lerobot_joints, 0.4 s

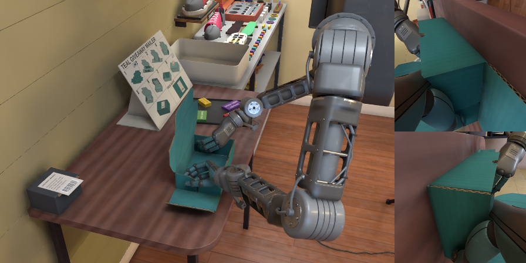R joints -10 29 -32 101 43 -18 -97, 448 -114 871, 82 -2 -58, -3 100 -8, 9, tips 14 33 124, 21 58 125, 4 56 125, -13 54 122. L joints -2 38 -55 102 -58 -21 12, 427 105 876, 88 15 -45, -14 99 5, 0, tips 11 -40 124, 19 -52 125, 4 -53 124, -13 -52 122. Torso joints 612. Base. Camera 71 1099 1741, 26 -80 -54, -95 -30 -2
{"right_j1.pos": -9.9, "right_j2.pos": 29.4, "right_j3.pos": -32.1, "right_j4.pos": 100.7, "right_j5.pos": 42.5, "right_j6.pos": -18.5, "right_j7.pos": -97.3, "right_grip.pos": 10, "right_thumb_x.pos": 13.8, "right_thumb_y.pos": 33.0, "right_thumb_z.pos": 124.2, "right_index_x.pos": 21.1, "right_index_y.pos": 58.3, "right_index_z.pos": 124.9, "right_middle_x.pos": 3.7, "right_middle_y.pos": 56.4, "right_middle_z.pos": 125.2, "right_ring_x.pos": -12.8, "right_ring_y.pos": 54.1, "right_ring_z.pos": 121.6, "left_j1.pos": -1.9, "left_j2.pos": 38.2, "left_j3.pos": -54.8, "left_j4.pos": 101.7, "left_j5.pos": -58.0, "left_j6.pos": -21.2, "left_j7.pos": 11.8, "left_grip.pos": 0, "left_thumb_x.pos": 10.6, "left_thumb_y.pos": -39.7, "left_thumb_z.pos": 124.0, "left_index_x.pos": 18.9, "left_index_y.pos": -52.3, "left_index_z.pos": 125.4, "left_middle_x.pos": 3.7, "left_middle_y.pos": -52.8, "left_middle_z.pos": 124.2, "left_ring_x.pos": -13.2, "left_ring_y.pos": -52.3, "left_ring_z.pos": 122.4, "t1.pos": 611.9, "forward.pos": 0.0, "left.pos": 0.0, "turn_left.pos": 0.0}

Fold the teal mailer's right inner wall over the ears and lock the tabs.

{"right_j1.pos": -7.3, "right_j2.pos": 33.0, "right_j3.pos": -38.2, "right_j4.pos": 96.9, "right_j5.pos": 47.7, "right_j6.pos": -10.3, "right_j7.pos": -101.4, "right_grip.pos": 0, "right_thumb_x.pos": 15.1, "right_thumb_y.pos": 38.5, "right_thumb_z.pos": 122.8, "right_index_x.pos": 21.1, "right_index_y.pos": 57.6, "right_index_z.pos": 124.8, "right_middle_x.pos": 3.9, "right_middle_y.pos": 55.7, "right_middle_z.pos": 124.6, "right_ring_x.pos": -12.6, "right_ring_y.pos": 53.4, "right_ring_z.pos": 120.9, "left_j1.pos": -2.6, "left_j2.pos": 38.0, "left_j3.pos": -54.1, "left_j4.pos": 101.4, "left_j5.pos": -59.9, "left_j6.pos": -20.6, "left_j7.pos": 12.9, "left_grip.pos": 0, "left_thumb_x.pos": 14.6, "left_thumb_y.pos": -62.7, "left_thumb_z.pos": 115.0, "left_index_x.pos": 20.1, "left_index_y.pos": -39.2, "left_index_z.pos": 120.3, "left_middle_x.pos": 4.3, "left_middle_y.pos": -47.5, "left_middle_z.pos": 121.6, "left_ring_x.pos": -12.2, "left_ring_y.pos": -47.3, "left_ring_z.pos": 120.2, "t1.pos": 609.7, "forward.pos": 0.0, "left.pos": -0.1, "turn_left.pos": 0.0}
